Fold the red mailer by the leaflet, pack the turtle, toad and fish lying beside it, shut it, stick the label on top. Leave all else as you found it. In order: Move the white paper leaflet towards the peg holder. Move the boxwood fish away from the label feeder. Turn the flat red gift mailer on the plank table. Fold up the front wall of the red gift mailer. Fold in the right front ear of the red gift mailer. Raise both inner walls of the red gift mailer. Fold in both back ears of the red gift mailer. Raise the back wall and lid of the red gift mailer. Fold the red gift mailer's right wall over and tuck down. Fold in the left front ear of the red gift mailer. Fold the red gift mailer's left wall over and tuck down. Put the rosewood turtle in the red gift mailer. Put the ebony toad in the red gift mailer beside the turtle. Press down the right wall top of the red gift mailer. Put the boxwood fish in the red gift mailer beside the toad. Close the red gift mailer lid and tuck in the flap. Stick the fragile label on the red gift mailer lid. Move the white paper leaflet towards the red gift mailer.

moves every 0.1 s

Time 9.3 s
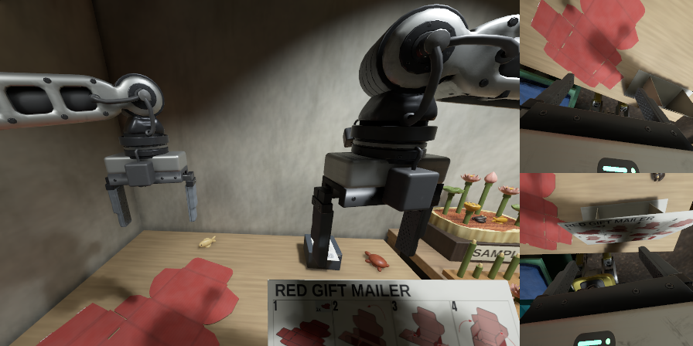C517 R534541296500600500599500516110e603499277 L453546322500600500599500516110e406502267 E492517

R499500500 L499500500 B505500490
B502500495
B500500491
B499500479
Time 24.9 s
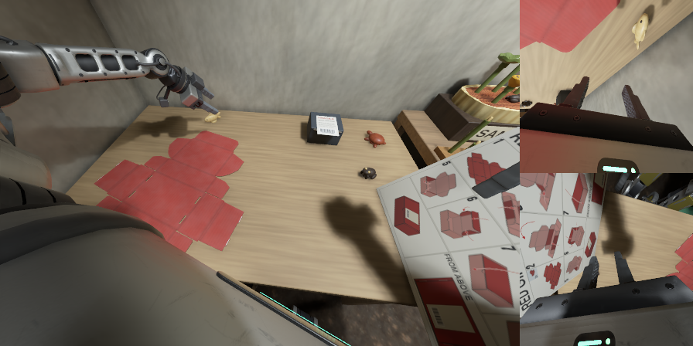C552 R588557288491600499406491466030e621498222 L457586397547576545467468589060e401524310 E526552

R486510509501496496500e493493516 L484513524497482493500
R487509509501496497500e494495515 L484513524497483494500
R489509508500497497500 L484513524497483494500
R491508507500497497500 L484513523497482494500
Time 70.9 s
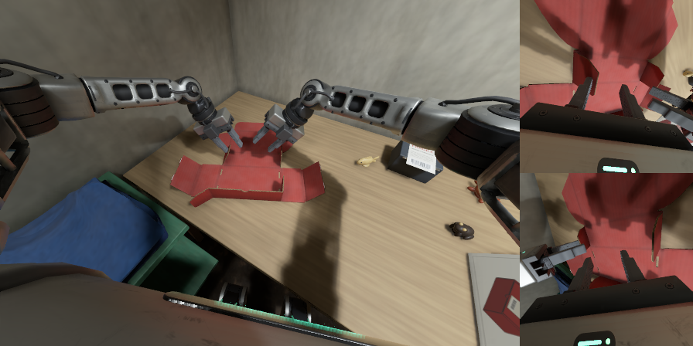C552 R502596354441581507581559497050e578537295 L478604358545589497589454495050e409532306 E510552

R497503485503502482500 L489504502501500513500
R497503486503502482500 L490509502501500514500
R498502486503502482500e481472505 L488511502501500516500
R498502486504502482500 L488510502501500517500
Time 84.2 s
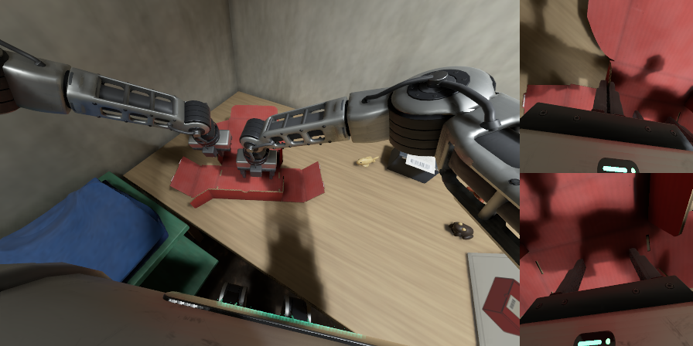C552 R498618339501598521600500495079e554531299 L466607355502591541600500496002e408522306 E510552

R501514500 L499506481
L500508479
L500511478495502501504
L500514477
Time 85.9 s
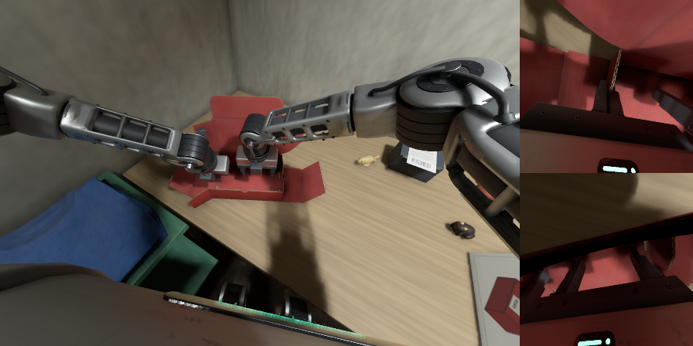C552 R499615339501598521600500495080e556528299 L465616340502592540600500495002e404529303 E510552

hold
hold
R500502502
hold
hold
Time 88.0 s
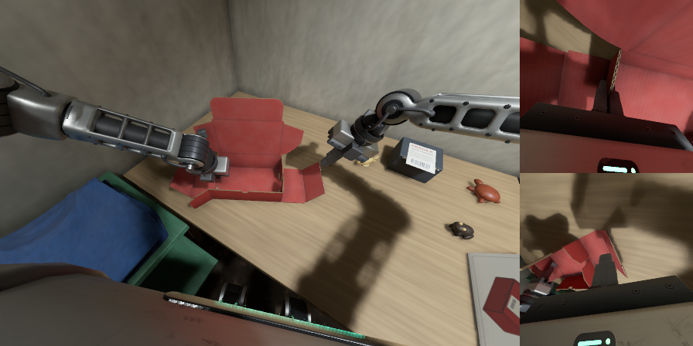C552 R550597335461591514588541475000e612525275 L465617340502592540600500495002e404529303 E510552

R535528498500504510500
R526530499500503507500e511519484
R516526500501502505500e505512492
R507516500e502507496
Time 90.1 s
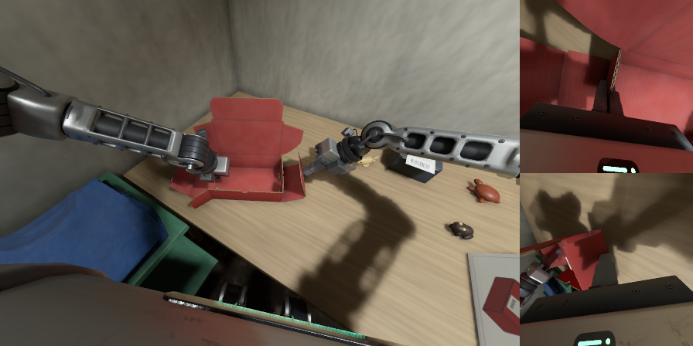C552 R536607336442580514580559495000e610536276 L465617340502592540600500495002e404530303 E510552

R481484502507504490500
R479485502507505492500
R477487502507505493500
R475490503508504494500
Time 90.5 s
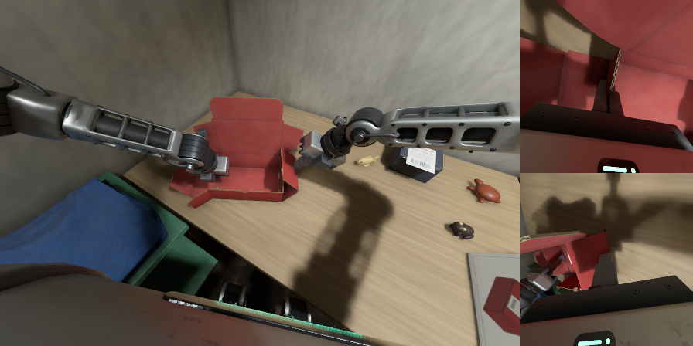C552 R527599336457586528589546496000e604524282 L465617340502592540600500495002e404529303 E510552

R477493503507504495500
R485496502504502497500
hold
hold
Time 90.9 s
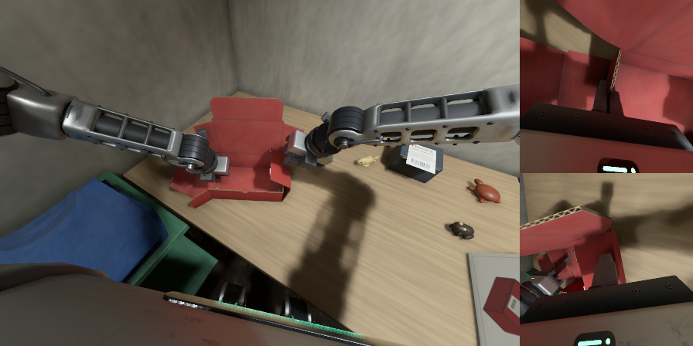C552 R520597337462585536591542496000e599521286 L465617340502592540600500495002e404529303 E510552

hold
R498502506502501500540
R497503510504502500540
R498507508505503501537
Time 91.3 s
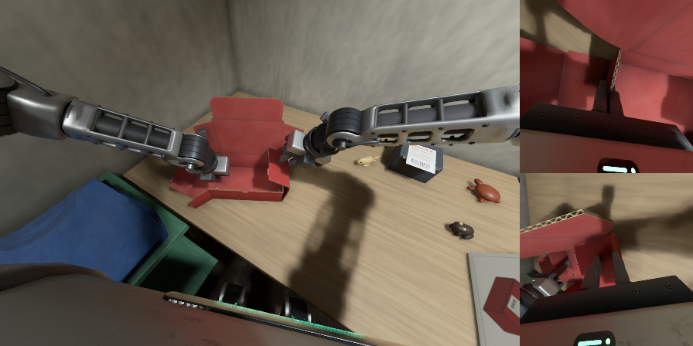C552 R520597339462584539591542496037e598522286 L465617340502592540600500495002e404529303 E510552

R498509504505503502500e501508500
R493507502503502501500e496505503
R487503501
R485501501
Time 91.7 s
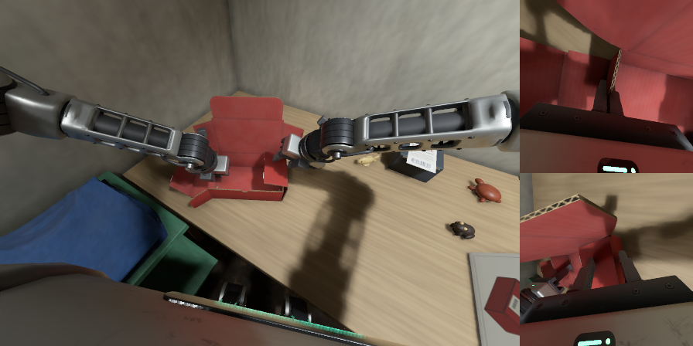C552 R516599339462581544590544496043e596524288 L465616340502592540600500495002e404529303 E510552

R487501502500500499500
R492504502502501496500
R495506501505502493500
R495509501506502491500
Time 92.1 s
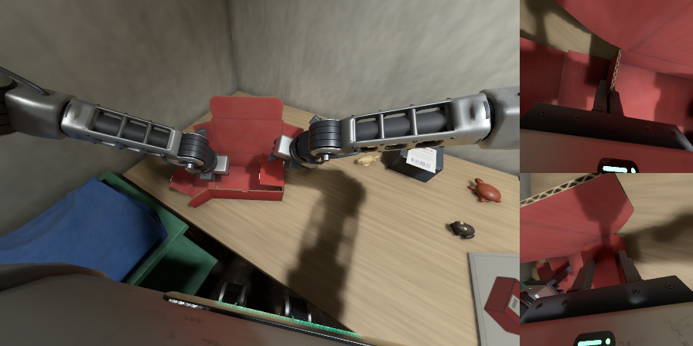C552 R514599340467582547592539495044e592524290 L465616340502592540600500495002e404529303 E510552

R495511500505501490500
R496513500506501489500
R496514500507502490500
R496512500504501494500
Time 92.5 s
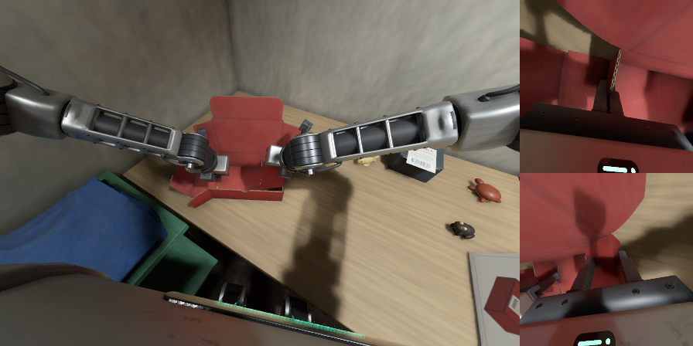C552 R514603340485580558597522495044e585526294 L465616340502592540600500495002e404529304 E510552

hold
hold
hold
R500511500502500495500
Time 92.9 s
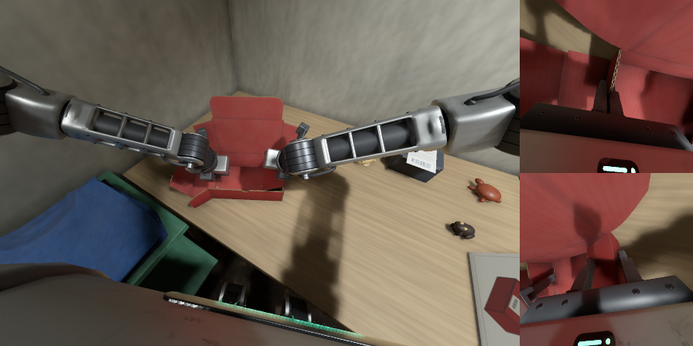C552 R514604340487580559598520495044e583527294 L465616340502592540600500495002e404529303 E510552

R503518500506500489500
R508517502507500487500
R512511505506501487500
R509505504503501492500
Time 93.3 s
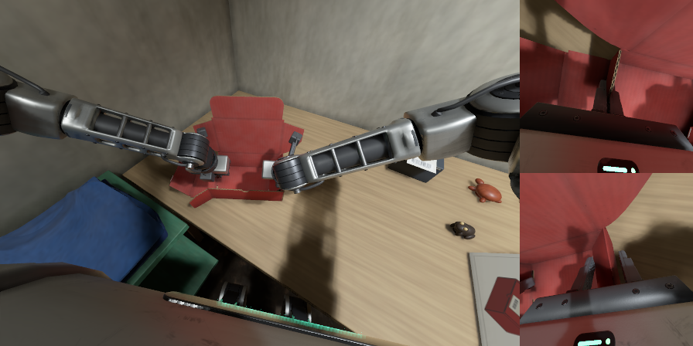C552 R516609340500575566600503496044e577530296 L465616340502592540600500495002e404529303 E510552

hold
hold
R500501501500500500500 L500501501500500500500
hold
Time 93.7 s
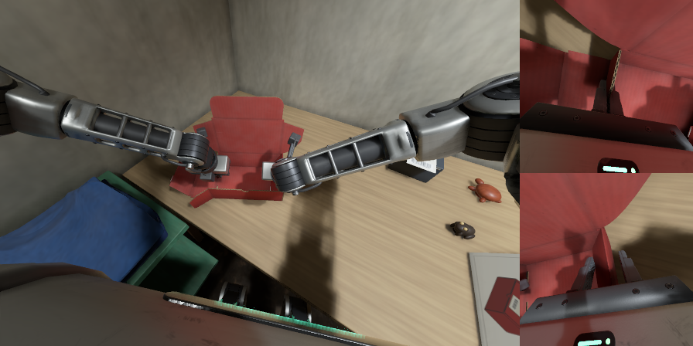C552 R516610340501574567600502496044e576530296 L465616339502592540600500495002e404529303 E510552

hold
hold
hold
R503501500500501499500 L499506501499500500500
R505501500500501498500 L498509500498500500500
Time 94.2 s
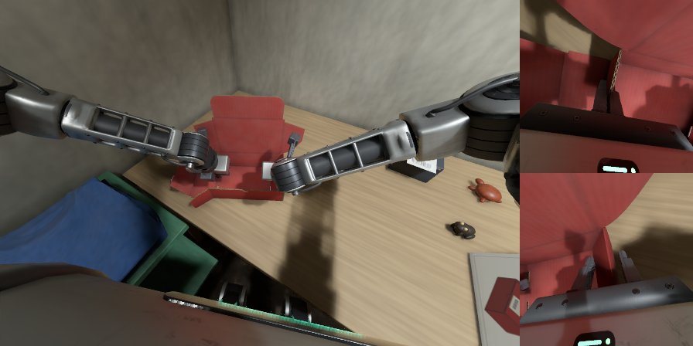C552 R516610340502574567600502496044e576530296 L466616340502592540600500495002e404529303 E510552

L497510500
R503501501
hold
hold
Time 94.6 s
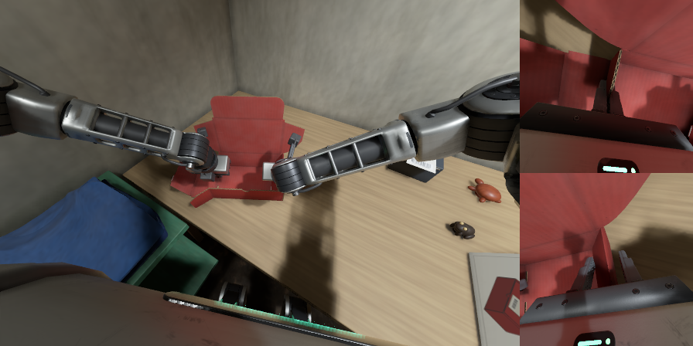C552 R517610340502574567600501496044e576530297 L466617340503592540600500494002e404529303 E510552

hold
R502503501499500499460
R502504501499500499460
R505504502500501499475 L496510500497499501500
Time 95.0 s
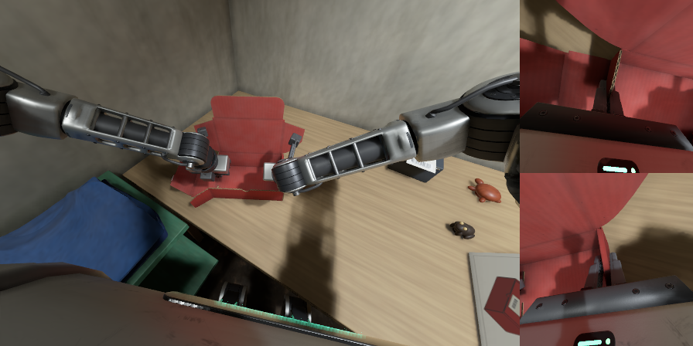C552 R518610340503575567600500496009e576530297 L465617340503592540600500494002e404529304 E510552

R498504502
hold
R498505501
R497509501
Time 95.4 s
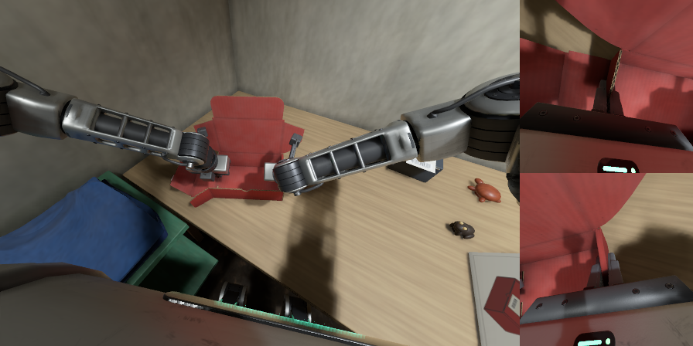C552 R518610340503574567600500496008e576530297 L465617340502592540600500494002e404529304 E510552

R497514501
R497519501
R497523501
hold
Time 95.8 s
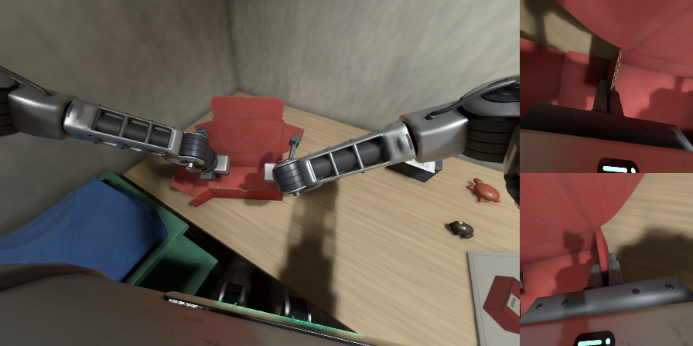C552 R518611341503574567600500496008e576531297 L465617341502592540600500494002e404530304 E510552

R498524501
hold
hold
R499525500498501500509
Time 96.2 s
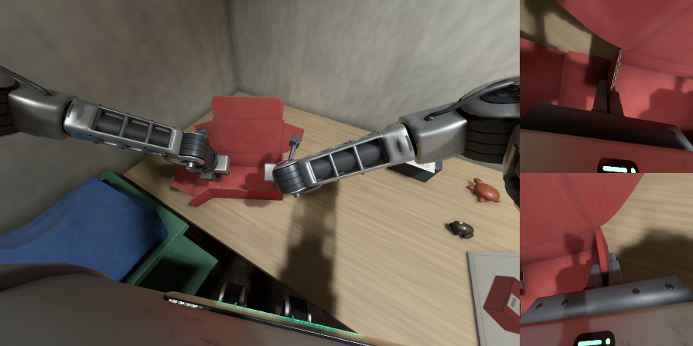C552 R518611341503573568600500496008e576531297 L465617341502592540600500494002e404529305 E510552

R500526500
R501523500498500500509
R500520501
R500519502
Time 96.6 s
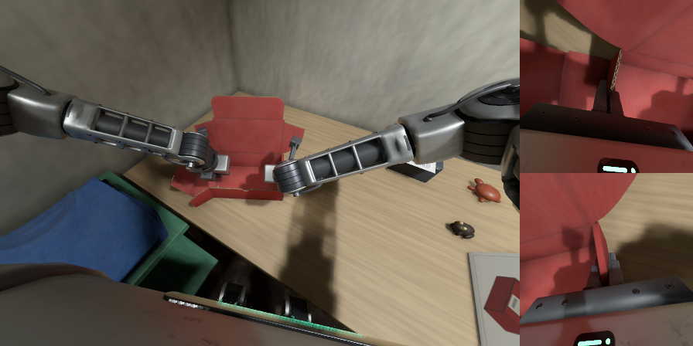C552 R518613340503576565600500495009e576532297 L466617341503592540600500494002e404529304 E510552

hold
hold
hold
R501519503
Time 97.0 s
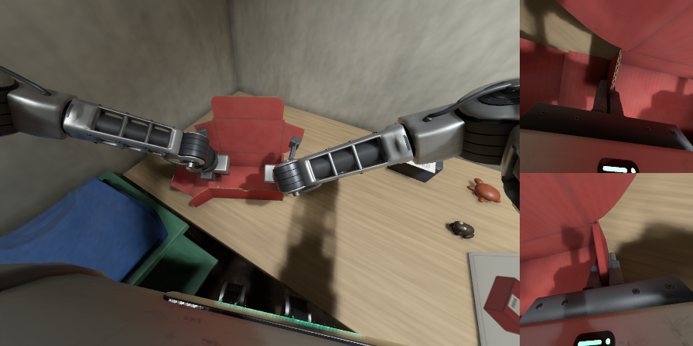C552 R518613340503577564600500495009e576532297 L466617341503592540600500494002e404529304 E510552

hold
hold
hold
R501518503
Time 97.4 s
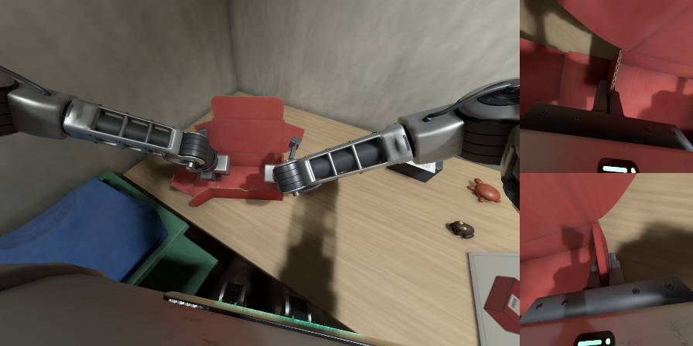C552 R518613340503577564600500495009e576532297 L466617341503592540600500494002e404529304 E510552

hold
hold
hold
hold
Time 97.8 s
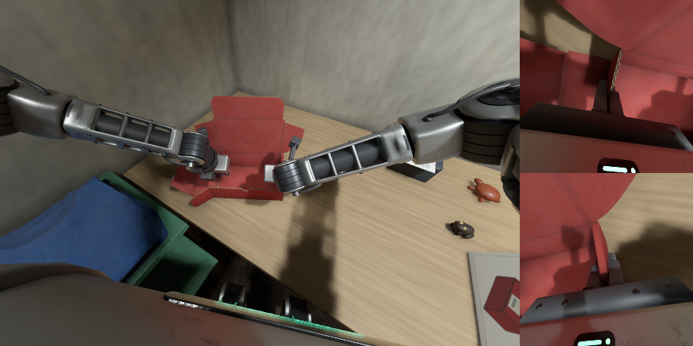C552 R518613340503577564600500495009e576532297 L466617341503592540600500494002e404529304 E510552

hold
hold
hold
hold
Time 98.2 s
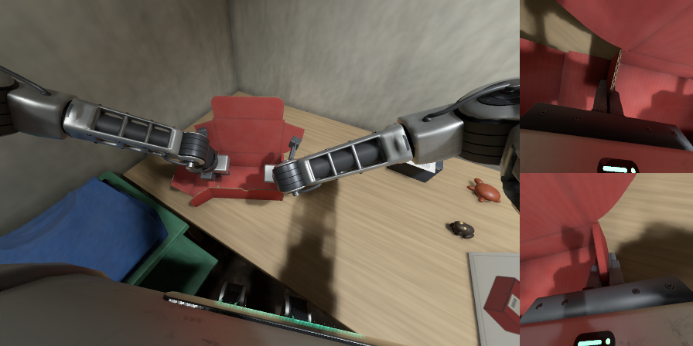C552 R518613340503577564600500495010e576532297 L466617341503592540600500494002e404529304 E510552

hold
hold
hold
hold
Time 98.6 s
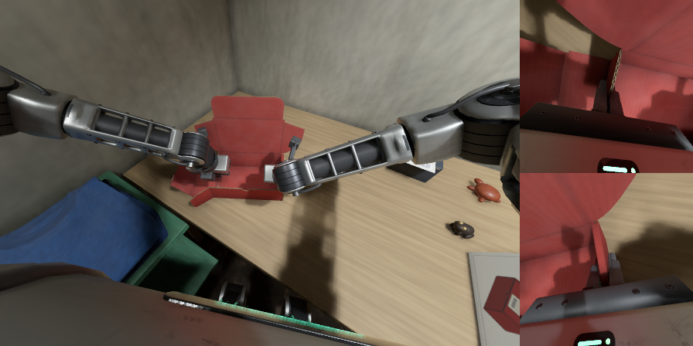C552 R518613340503577564600500495010e576532297 L466617341503592540600500494002e404529304 E510552

hold
R501507503504500499490 L498505499497499500490
R501497502 L498501499
R504495502504500500500 L501501499
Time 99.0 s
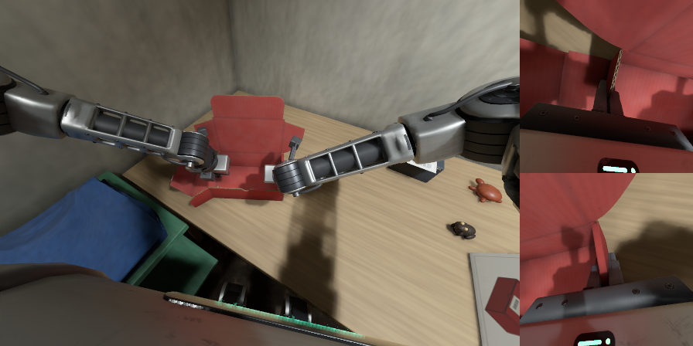C552 R518613339503577564600500495009e576531296 L466616339503592539600500494002e404529303 E510552

R508495502 L505501499
R514498502 L512502499499500501500
R519499501 L517503500
R524499500502501500500 L521503499
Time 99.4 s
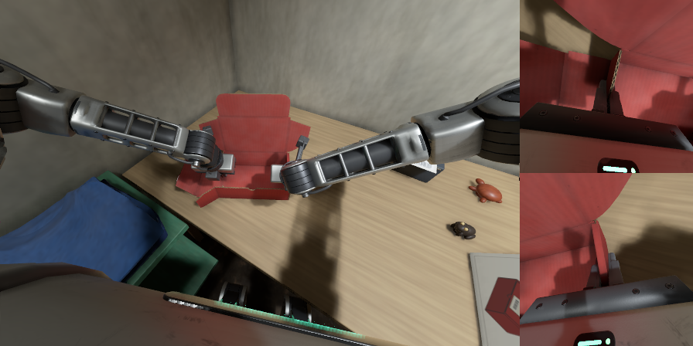C552 R524612339503576565600500495009e581530295 L471616340503592539600499494002e408529305 E510552

R526499499 L523503499498500501500
R527499499502501500500 L524503499
R527499499502502500500 L524503499
R525499499 L522504499499500502500
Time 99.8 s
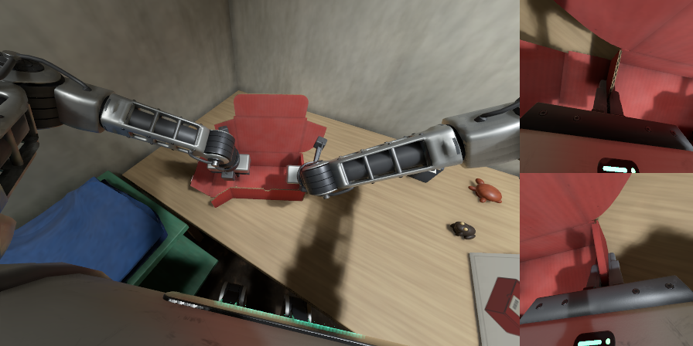C552 R535612338504575565600500494009e590528291 L482616340504592538600499493002e417531310 E510552

R522499500 L519504499
R516500500 L513504499e516500506
R510499501 L507504499e511499504
R505499501 L502504499
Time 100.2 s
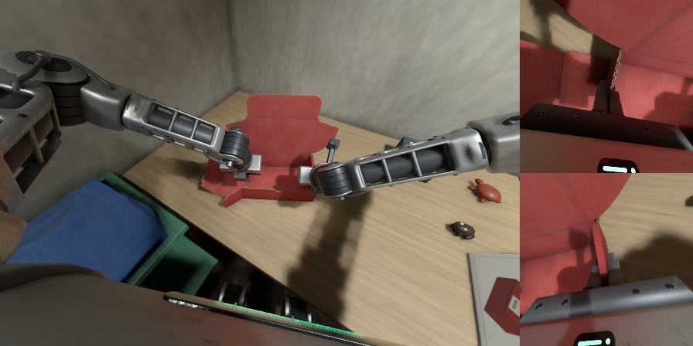C552 R542612338504575566600500494009e595527288 L489616340504592539600499492002e423531313 E510552

hold
hold
R501505501 L498504499499500501523
R501511501 L498503499
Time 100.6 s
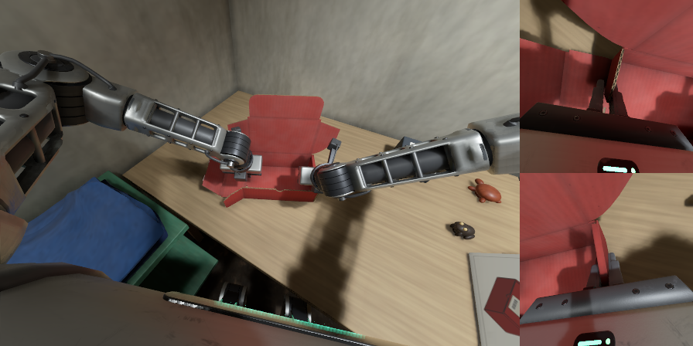C552 R542613338504576565600500494009e596528288 L489616339504592538600499492024e424531313 E510552

R501510501 L499496499499499501500
L500486499
L500476499
R500508500 L500468498
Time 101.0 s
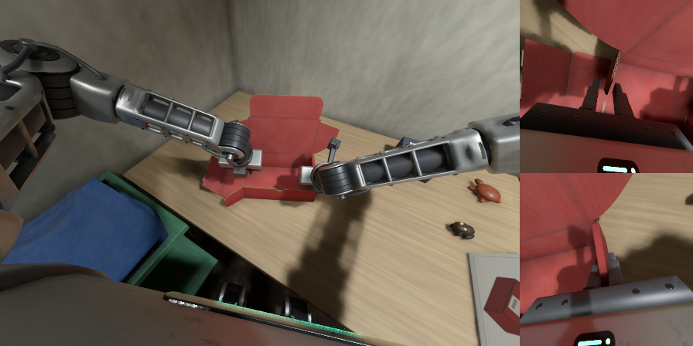C552 R542613339504576564600500494009e596528288 L489609339503593538600500493025e423528313 E510552

L500465497
L500467497
L500480499
hold
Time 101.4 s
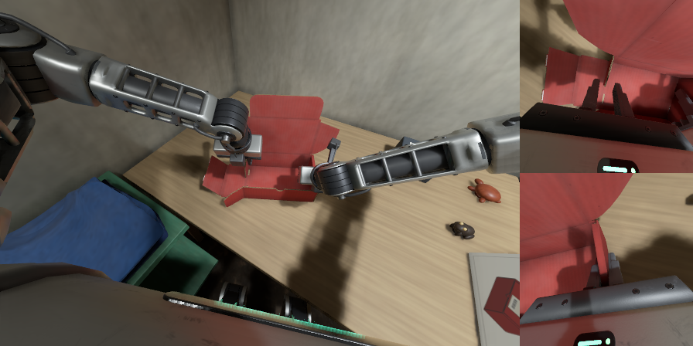C552 R542613339504576564600500494009e596528288 L489597338503593538600500493025e420521312 E510552

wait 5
L501501501
hold
hold
hold
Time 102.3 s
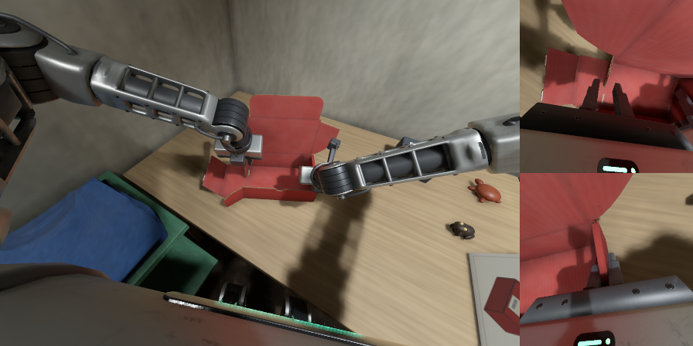C552 R542613339504576564600500494009e596528288 L489597338503593538600500493025e420521312 E510552

L498499485496500503475
L496498468493499505500
L496496456491499507500e509491502
L495496449489498509500
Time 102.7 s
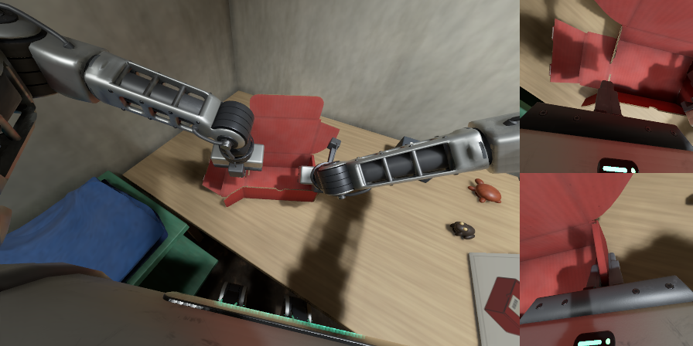C552 R542613339504576564600500494009e596527288 L488596323495596528600507494000e422519312 E510552

L494496446488498509500
L494499448488498509500
L495513463490498507500
L497528482493499505500
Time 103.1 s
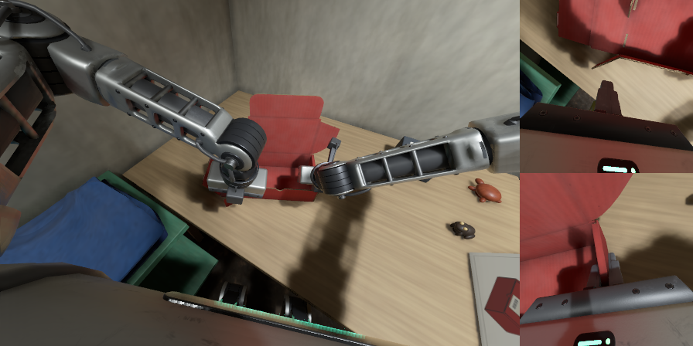C552 R542613339504576564600500494009e596527288 L485599304483598512598518495000e428519314 E510552

L499534498
L500533507
L500531510
L498527510501500498500e499511500
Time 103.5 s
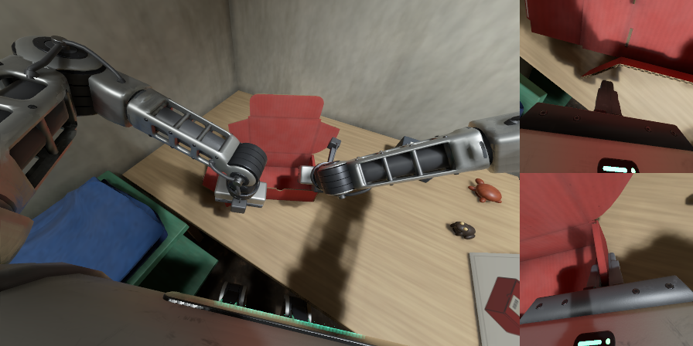C552 R542613339504576564600500494009e596527288 L485613306482598511598519494000e431528315 E510552

Re498508501 L488516514505501493500
L478505520509501488500
L480501523507501486500
L488501524502500487500
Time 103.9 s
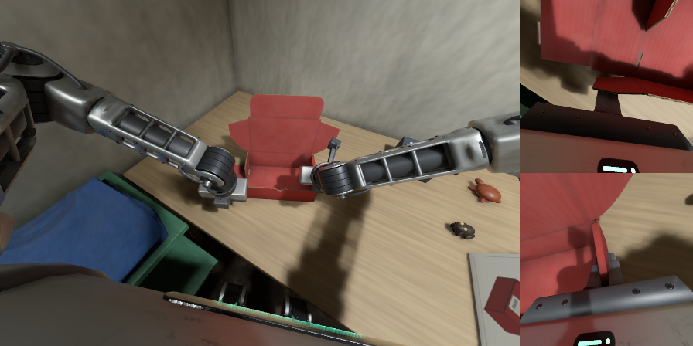C552 R543613339504576564600500494009e595527288 L478616314499598520600502494000e417528311 E510552

L495500525498500488500
L501499525495500488500
L508500525492501489500
L515500524490501491500
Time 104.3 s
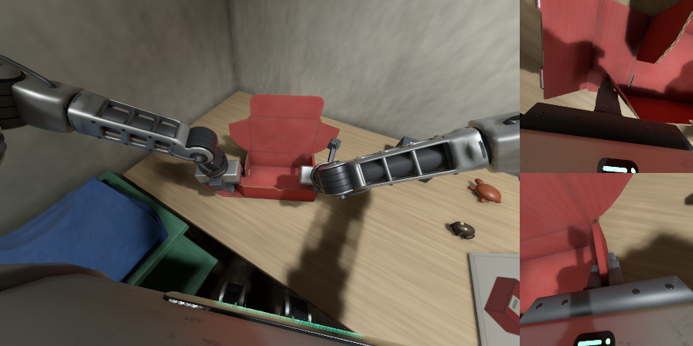C552 R543613339505576564600500493009e595527289 L479616325516598511599485494000e408528306 E510552

L522500519488502494500
L526501513487502497500
L526501507487502501500
L523500501488503504500
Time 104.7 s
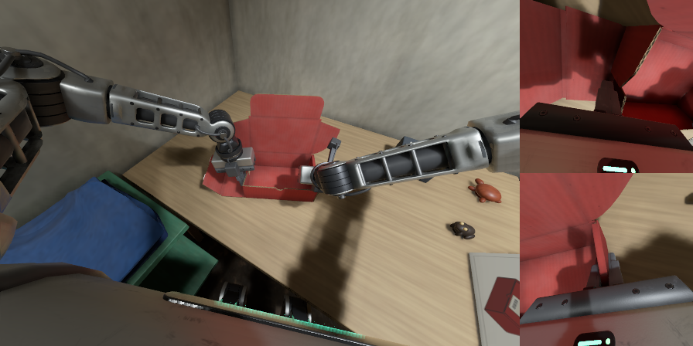C552 R543613339505577564600500493009e595527288 L489616330518598492598481495000e417530311 E510552

L522499495490502506500
L520500491492501507500
L516500488495501508500
L512501486497501508500
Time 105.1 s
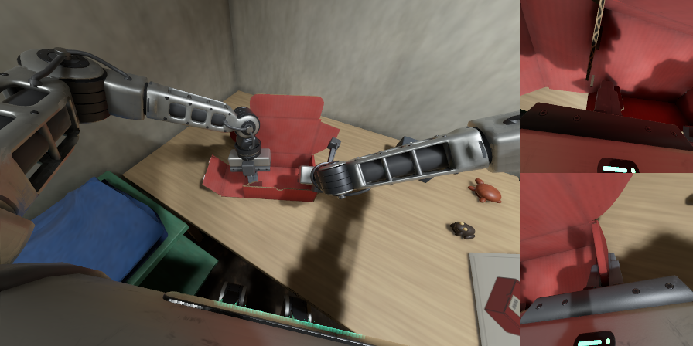C552 R542613339504576564600500493009e595527288 L497615325507598481599492494000e430531315 E510552

L509501487498500507500
L505501490499500506500
L502501495
L500501500500500500500
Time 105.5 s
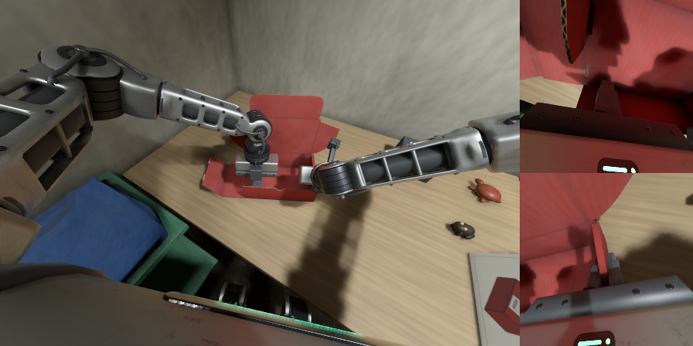C552 R542613339504576564600500494009e595527288 L499615322500598480600498494000e436531316 E510552

L495500509501500495500
L490498517502500491500
L491487514501499493500e479491496
L495473507501500496500
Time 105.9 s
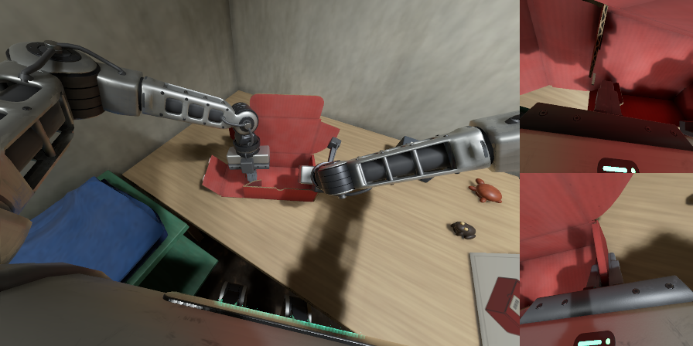C552 R542613339504577564600500494009e596527288 L496611327510598482599489495000e429529315 E510552

L497461505502500497500
L493456505502499497500
L482464508502497496500
L471476512503495494500
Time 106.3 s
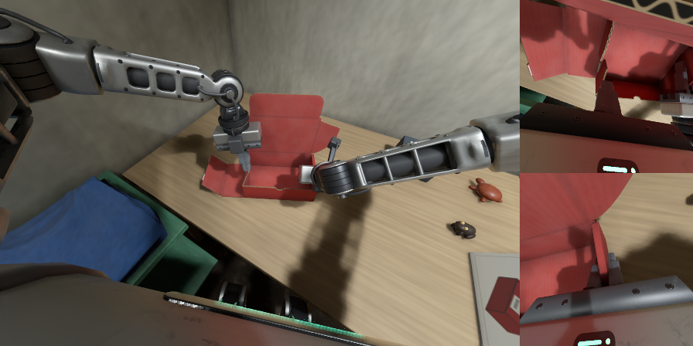C552 R542613339504576564600500494009e595527288 L490594329516598486599483497000e419521311 E510552

L461489515504493492500
L457498516505491491500e452504472
L455503515505490491500e456505469
L454504516505490491500e459507466
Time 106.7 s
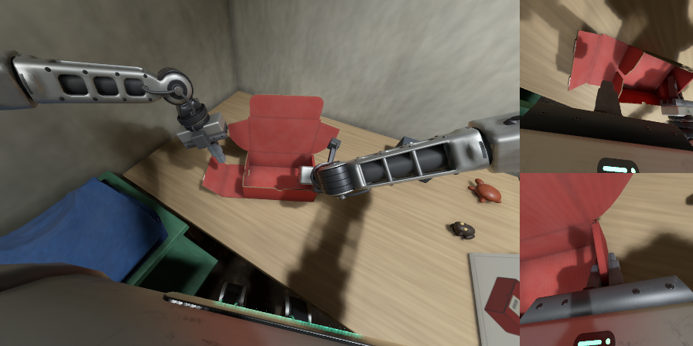C552 R542613339504577564600500494009e595527288 L471593336531595497595470508000e399522299 E510552

L455507516505491490500e465511466
L456511515505492490500e470511467
L461520512504492491500
L467527509503493492500
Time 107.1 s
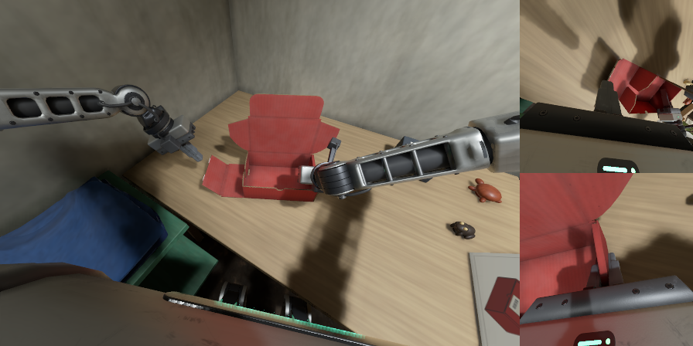C552 R542613339504576565600500494009e595527288 L453600341544590508588455517000e386527285 E510552

L476529505502496494500
L485525503501498495500
L493515501
hold
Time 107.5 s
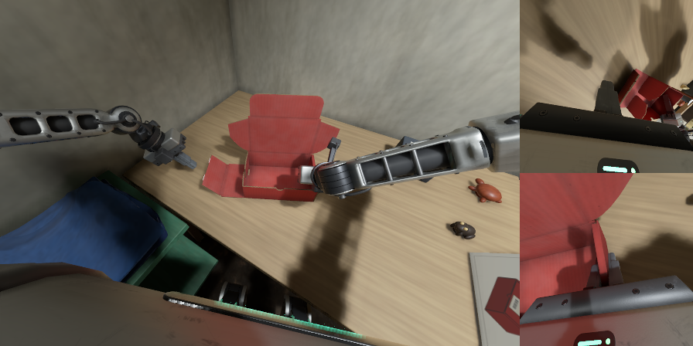C552 R542613339504576564600500494009e595527288 L447608342549587511584450519000e384531281 E510552

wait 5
L501500500
hold
hold
hold
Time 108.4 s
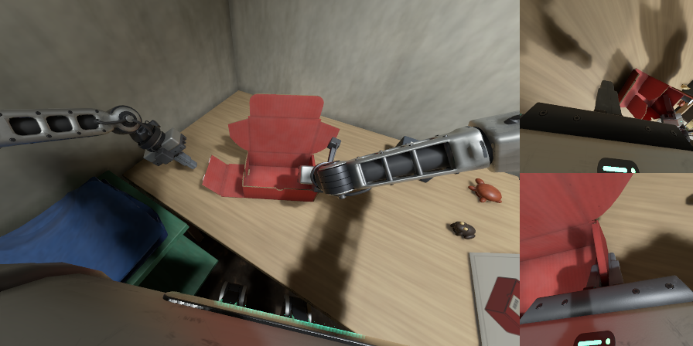C552 R542613339504576564600500494009e595527288 L447608341549587511585450519000e384531281 E510552

L511513500501500493500
L522523499503502487500
L527521499503506485500
L529511500502509486500
